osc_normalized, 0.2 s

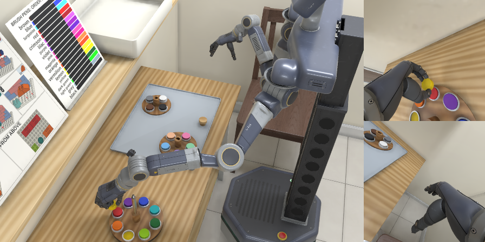R 402 -341 118, 0 0 -100, 100 0 0, 96, tips 15 -12 123, 21 106 124, 4 106 125, -13 107 122, -28 104 102. L 578 615 75, 0 -1 -100, -92 -38 1, 28, tips 15 -25 124, 24 -68 125, 6 -68 125, -10 -42 56, -22 -42 51. Base. Camera 63 1384 1357, 22 -68 -70, -95 -31 0

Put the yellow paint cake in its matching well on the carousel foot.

[0.000, 0.000, 0.000, 0.000, 0.000, 0.000, -1.00, 0.000, 0.000, 0.000, 0.000, 0.000, 0.000, 0.000, 0.000, 0.000, 0.000, 0.000, 0.000, 0.000, 0.000, 0.000, -0.142, 0.246, -0.009, 0.000, 0.000, 0.000, 0.73, 0.000, 0.000, 0.000, 0.000, 0.000, 0.000, 0.000, 0.000, 0.000, 0.000, 0.000, 0.000, 0.000, 0.000, 0.000, 0.000, 0.000, 0.000]
